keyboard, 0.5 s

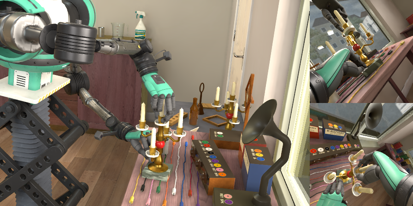R 47 431 1140, 0 100 0, 64 0 -77, 21, tips 14 28 124, 24 64 125, 6 64 125, -10 42 56, -22 42 51. L 25 600 1177, 53 64 -55, -45 77 46, 0, tips 14 -45 122, 23 -47 125, 5 -50 125, -10 -43 56, -22 -41 51. Base. Camera 703, 2 32 95, 100 -6 0

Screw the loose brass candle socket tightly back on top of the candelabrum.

R> a1 s2 q56 z5 thumb 1 0 0 index 0 2 0 middle 0 1 0 ring 0 -2 6 little 1 -2 7
